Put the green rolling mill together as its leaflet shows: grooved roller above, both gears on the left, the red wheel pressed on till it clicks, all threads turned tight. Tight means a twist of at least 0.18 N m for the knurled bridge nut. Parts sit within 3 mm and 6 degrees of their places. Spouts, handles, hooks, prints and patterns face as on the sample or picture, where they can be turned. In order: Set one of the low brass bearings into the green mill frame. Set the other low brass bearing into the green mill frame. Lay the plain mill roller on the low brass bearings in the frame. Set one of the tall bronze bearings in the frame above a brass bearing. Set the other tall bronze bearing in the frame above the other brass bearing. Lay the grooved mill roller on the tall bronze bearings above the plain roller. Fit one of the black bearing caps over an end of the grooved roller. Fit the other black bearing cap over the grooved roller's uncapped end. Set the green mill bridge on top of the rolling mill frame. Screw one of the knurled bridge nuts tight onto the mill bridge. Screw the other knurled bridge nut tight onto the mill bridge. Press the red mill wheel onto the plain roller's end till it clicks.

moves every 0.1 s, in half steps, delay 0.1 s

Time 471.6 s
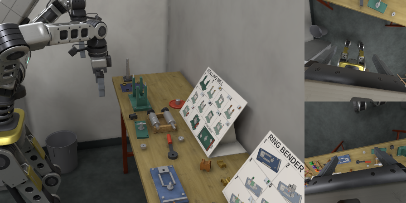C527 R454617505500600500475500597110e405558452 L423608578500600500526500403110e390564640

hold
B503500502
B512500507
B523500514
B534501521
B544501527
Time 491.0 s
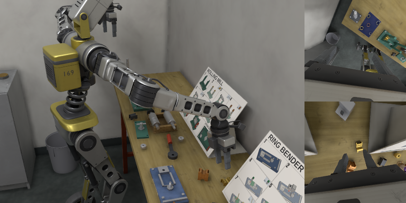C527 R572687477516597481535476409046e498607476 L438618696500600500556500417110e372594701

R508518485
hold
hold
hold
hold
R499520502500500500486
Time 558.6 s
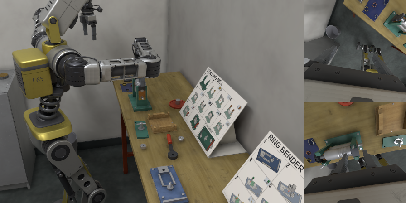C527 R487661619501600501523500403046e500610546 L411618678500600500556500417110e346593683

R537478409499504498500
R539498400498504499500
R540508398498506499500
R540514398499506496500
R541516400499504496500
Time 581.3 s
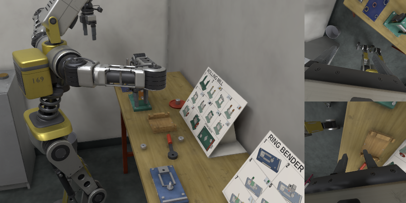C527 R489672568503600492568504573048e501609499 L412618678500600500556500417110e346593683

R510538401506474505500
R508538402505476503500
R508538402505476503500
R508542403505478503500
R509544412504482501500
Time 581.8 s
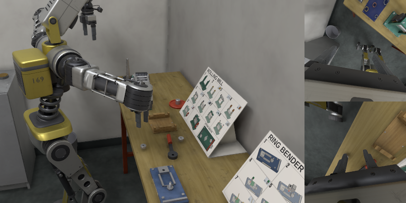C527 R491683540501600498548501588048e484611469 L412618678500600500556500417110e346593683

R506542436502488501500
R505536461500494500500
R503520482
R501506496500500500500
hold
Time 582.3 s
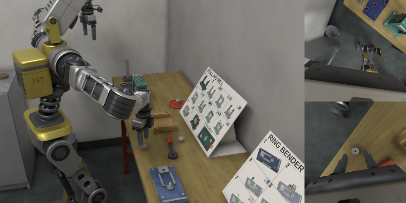C527 R492692528500600500541500591048e477610462 L412618678500600500556500417110e346593683

hold
hold
R501516502
R501534502
R501538502
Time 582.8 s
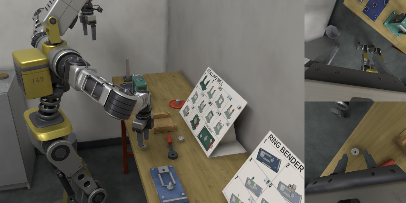C527 R492695528500600500541500591048e478611464 L412618678500600500556500417110e346593683

R500530500
R498516501
hold
R500500500
R500500500500500500476
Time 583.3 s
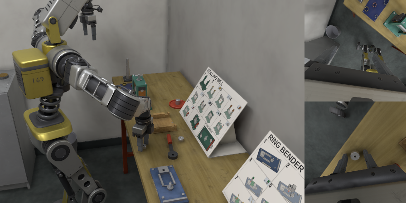C527 R492699528500600500541500591048e479612465 L412618678500600500556500417110e346593683

hold
hold
R500500500500500500497
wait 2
R501478502
R499454511500498500500
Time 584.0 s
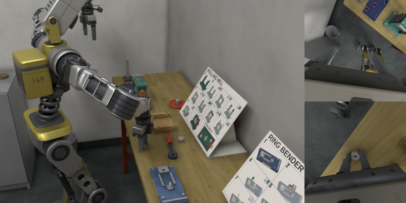C527 R492698528500600500541500591026e479612464 L412618678500600500556500417110e346593683

R493438540500490500500
R490434570500484500500e544496543
R487438588498480501500e563490564
R486446592498478501500e566492580
R485452596500474500500e562496588
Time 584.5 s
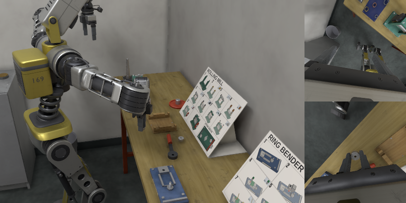C527 R489681547500600499527501596026e490610477 L412618678500600500556500417110e346593683

R484456599502472499500e556490596
R485458601502472501500
R485458601501472502500
R485460601500470500500
R486460600502468499500
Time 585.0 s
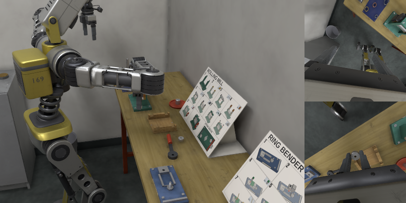C527 R485669574500600499500501600026e503606505 L412618678500600500556500417110e346593683

R486460598502468499500
R484458599500468500500e503476601
R485458601500468500500e495476602
R485460601502468499500e486478600
R484460599502470499500
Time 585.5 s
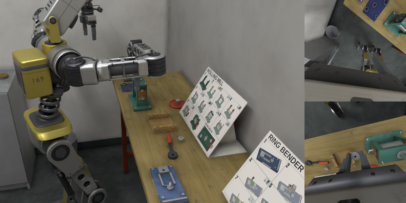C527 R481658602500600499469501595026e503601534 L412618678500600500556500417110e346593683

R486460598500470500500
R485460601500472500500
R485462601502474499500
R485468603502474499500
R486478605502476499500
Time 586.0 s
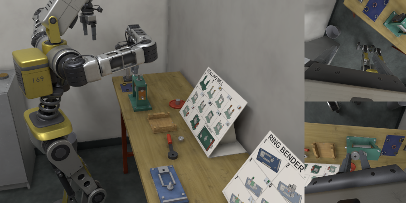C527 R477648630500600499445501583026e492597560 L412618678500600500556500417110e346593683

R486502600502480499500
R489526589502484499500
R494542556
R499544523501490498500
R504528505502456499500
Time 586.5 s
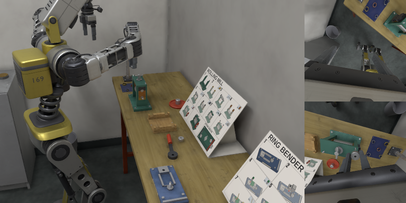C527 R474654649500600500433500574026e478601577 L412618678500600500556500417110e346593683

R504510499500420500500
R502500499500404500500
R500500500500406500500
R500500500500442500500
R502500499500480500500
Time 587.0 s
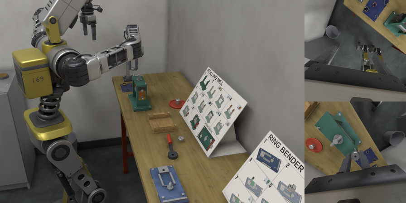C527 R474655649500600500401500511026e479602577 L412618678500600500556500417110e346593683

hold
hold
hold
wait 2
R499512498
R499524498501500498500
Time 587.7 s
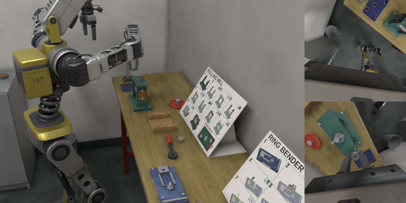C527 R475656649500600500400500509026e479603577 L412618678500600500556500417110e346593683

R499528498
R500524500
R500518500
R500512500
R500506500
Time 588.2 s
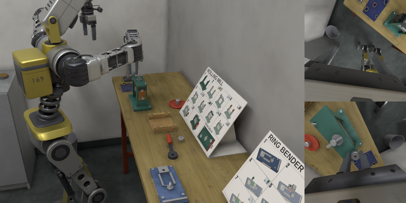C527 R475662649501600500400501509026e480605576 L412618678500600500556500417110e346593683

hold
hold
R500502500500546500500
R500502500500592500500
R500502500501610502500
R500502500501612502500
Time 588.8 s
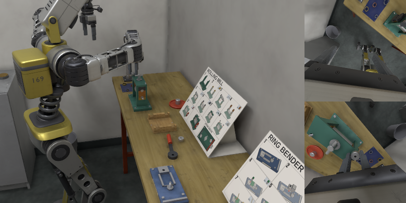C527 R474662649501600500414501551026e479605577 L412618678500600500556500417110e346593683

R502502499500610500500
R502502499500610500500
R502502499502610499500
R502502499502610499500
R502502499500610500500
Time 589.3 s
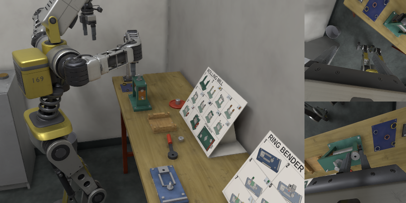C527 R474662649501600500501500600026e479605577 L411618678500600500556500417110e346593683

R501502498500610500500
R501502498502610499500
R501502498500610500500
R501502498500610500500
R501502498500610500500
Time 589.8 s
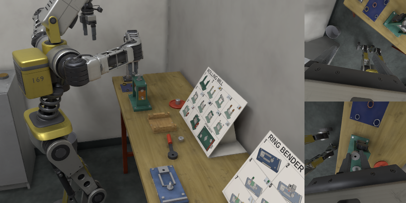C527 R474662649501600500587499550026e479604577 L412618678500600500556500417110e346593683

R501502496500610500500
R501502496500610500500
R499502496500610500500
R499502496500610500500
R499502496501610502500
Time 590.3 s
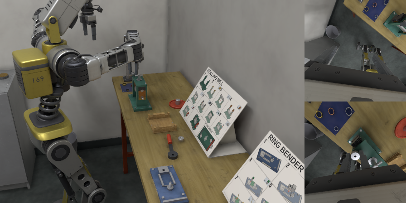C527 R475662649501600501586499450026e479604577 L412618678500600500556500417110e346593683

R499502496501610502500
R499502496500610500500
R499502496500610500500
R499502498501610502500
R498502499501610502500e498492501
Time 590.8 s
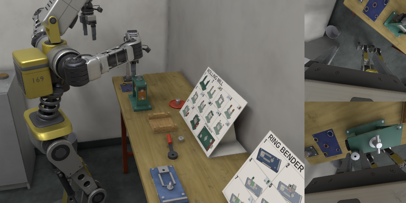C527 R475662649501600501500501400026e479603577 L412618678500600500556500417110e346593683

R498502499501610502500
R498502499501610502500
R499502498501610502500
R499502498500602500510
R500502500500562500508
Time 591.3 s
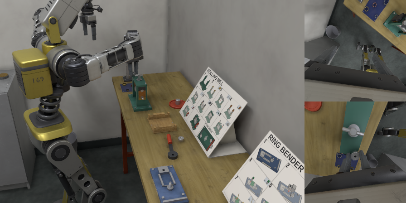C527 R475662649501600500414501449026e479601577 L412618678500600500556500417110e346593683

R500502500500522500500
hold
R498500501500492500500
R498500501500452500500
R500500500500412500500
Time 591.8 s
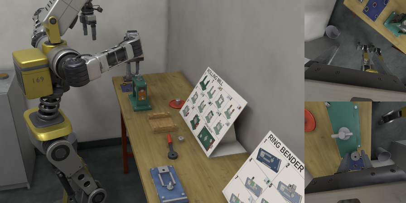C527 R474663649501600500408501460034e479601577 L412618678500600500556500417110e346593683

R502500499500394500500
R500500500500390500500
R500500500498390501500
R500500500498390499500
R500500500500390500500
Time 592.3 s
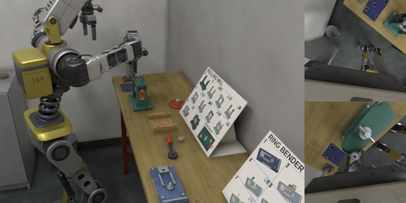C527 R475663649500600500485500401034e479603577 L412618678500600500556500417110e346593683

R500500500500390500500
R500500500500390500500
R498500501500390500500
R500500500500390500500
R502500499500390500500
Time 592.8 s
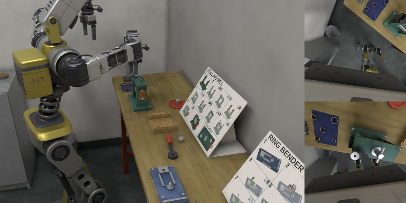C527 R474663649500600500578500437034e479604577 L412618678500600500556500417110e346593683

R500500500500390500500
R500500500499390498500
R500500500499390498500
R500500500500390500500
R500500500500390500500
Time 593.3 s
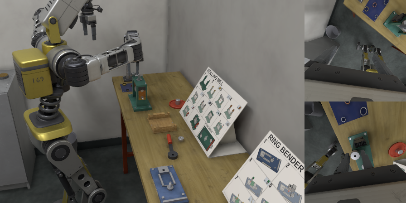C527 R475663649501600500593499536034e479605576 L412618678500600500556500417110e346593683

R500500500500390500500
R500500500498390501500
R500500500498390501500
R498500501500390500500
R500500500500390500500
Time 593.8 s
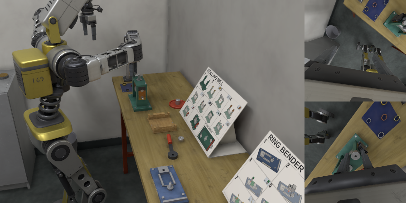C527 R474663649500600500515500599034e479605576 L412618678500600500556500417110e346593683

R502500499499390498500
R500500500499390498500
R500500500500390500500
R500500500498390501500
R500500500498390501500
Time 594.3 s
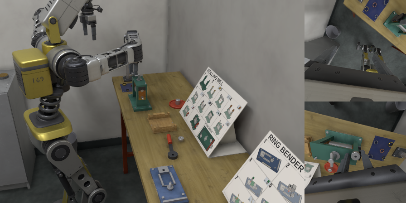C527 R475663649501600501422500563034e480606576 L412618678500600500556500417110e346593683

R498500501500396500500
R500500500500436500500
R500500500500478500500
hold
hold
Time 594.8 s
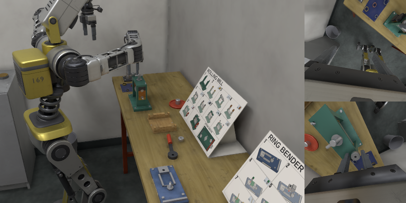C527 R474663649500600500400500507034e480606576 L412618678500600500556500417110e346593683

R502500499499504498488
R502500499499512498500
R500500500500548500500
R501500502501588502500
R501500502502608499500
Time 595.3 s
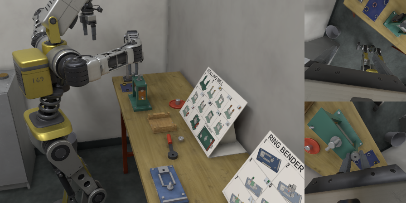C527 R474663649501600500406501533026e479606577 L412618678500600500556500417110e346593683

R501500502502610499494
R502500499500610500500
R502500499500610500500
R502500499502610499500
R502500499502610499500
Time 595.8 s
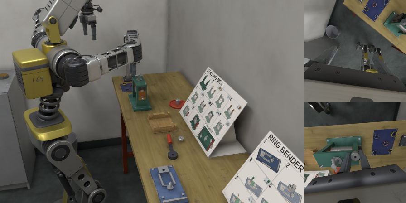C527 R474663649501600500481500598026e479605577 L411618678500600500556500417110e346593683

R502500499502610499500
R503500497502610499500
R503500497502610499500
R503500497500610500500
R501500498500610500500
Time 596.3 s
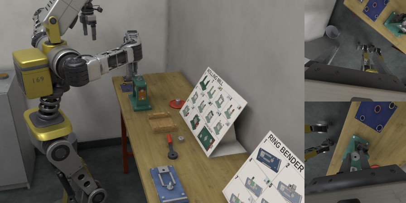C527 R474663649501600500575499566026e479605577 L412618678500600500556500417110e346593683

R501500496500610500500
R501500496500610500500
R501500496500610500500
R501500496500610500500
R499500496500610500500
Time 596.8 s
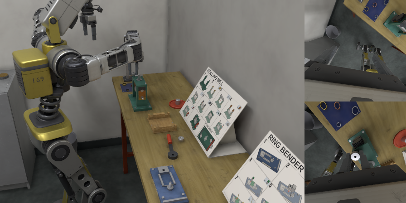C527 R475663649501600500595499468026e479604577 L412618678500600500556500417110e346593683

R499500496500610500500
R499500496500610500500
R499500496501610502500
R497500497501608502500
R497500497500608500500
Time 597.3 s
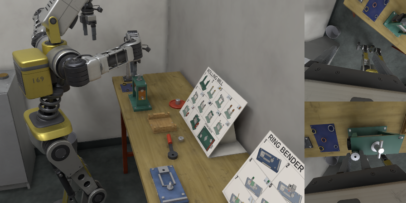C527 R475663649501600500520500402026e479604577 L412618678500600500556500417110e346593683

R498500499500610500500
R498500499502610501500
R498500499502610501500
R498500499500610500500
R498500501500602500510e496490501
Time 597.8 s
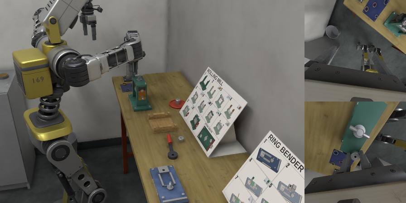C527 R475663649501600500426501433026e479603577 L412618678500600500556500417110e346593683

R498500501500562500509
R500500500500522500500
hold
R500500500500492500500
R500500500500452500500
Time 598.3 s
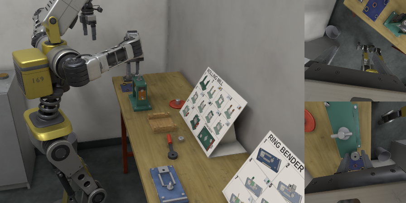C527 R475663649501600500406501466035e479602577 L412618678500600500556500417110e346593683

R500500500500412500500
R500500500500394500500
R500500500500390500500
R500500500499390498500
R500500500499390498500
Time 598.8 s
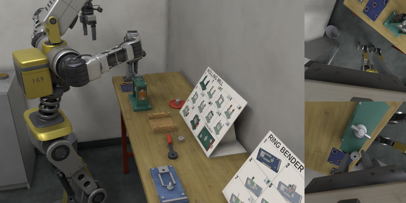C527 R475663649500600500465500406035e479603577 L412618678500600500556500417110e346593683

R500500500500390500500
R500500500500390500500
R500500500500390500500
R500500500498390501500
R500500500499390498500
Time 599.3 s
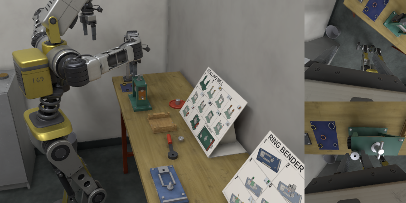C527 R475663649500600500563500423035e479604577 L412618678500600500556500417110e346593683

R500500500499390498500
R502500499500390500500
R500500500500390500500
R500500500500390500500
R500500500498390501500
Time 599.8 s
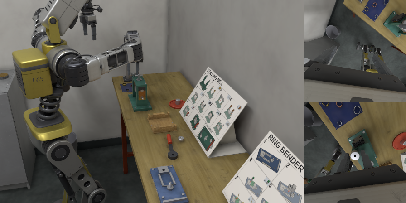C527 R475663649501600501599499516035e480605576 L412618678500600500556500417110e346593683

R500500500500390500500
R498500501500390500500
R500500500499390498500
R500500500499390498500
R500500500500390500500
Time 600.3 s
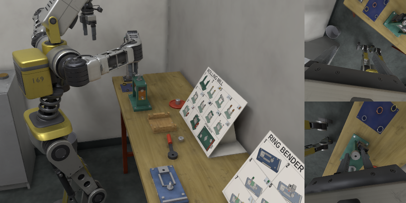C527 R474663649501600500535499593035e480605576 L412618678500600500556500417110e346593683

R500500500498390501500
R500500500498390501500
R500500500500390500500
R500500500500390500500
R500500500499390498500
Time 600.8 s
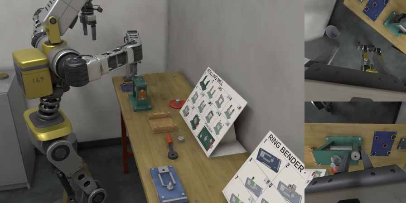C527 R475663649500600501437500578035e480606576 L412618678500600500556500417110e346593683

R500500500499390498500
R500500500500398500500
R500500500498436501500
hold
R500500500500496500500
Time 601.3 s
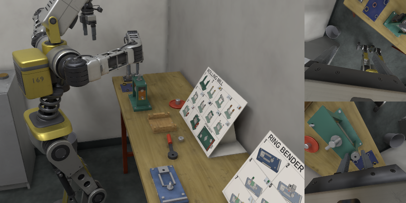C527 R475663649500600500400500508035e479606577 L412618678500600500556500417110e346593683

hold
hold
R500500500500504500487
R500500500500512500500
R500500500500550500500
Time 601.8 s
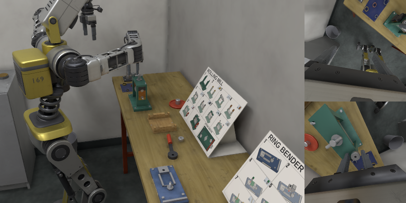C527 R475663649500600500400500510026e479606577 L412618678500600500556500417110e346593683

R500500500500590500500
R500500500500606500494
R500500500500608500500
R502500499502610499500
R502500499502610499500
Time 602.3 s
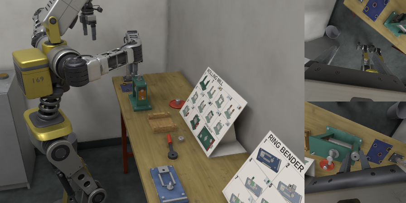C527 R474663649501600500443500582026e479606577 L412618678500600500556500417110e346593683

R502500499500610500500
R502500499500610500500
R502500499502610499500
R501500498502610499500
R501500498502610499500
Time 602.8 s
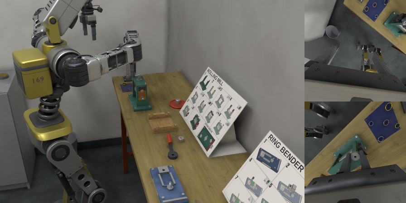C527 R474663649501600500542500591026e479605577 L412618678500600500556500417110e346593683

R501500498500610500500
R501500498500610500500
R501500496500604500500
R501500496500580500500
R501500496500552500500
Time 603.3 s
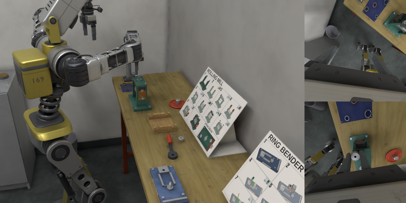C527 R474663649501600500599499514026e479605577 L412618678500600500556500417110e346593683

R501500496500538500500
R501500496500536500500
R501500496500536500500
R499500496500542500500
R499500496500568500500
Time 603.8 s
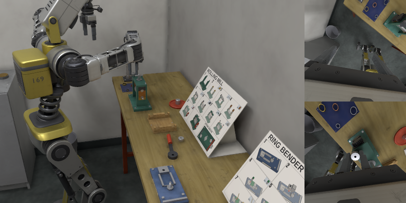C527 R475663649501600501597499476026e479604577 L412618678500600500556500417110e346593683

R499500496499594502500
R499500496499606502500
R499500496500608500500
R499500496500610500500
R499500496501604502500
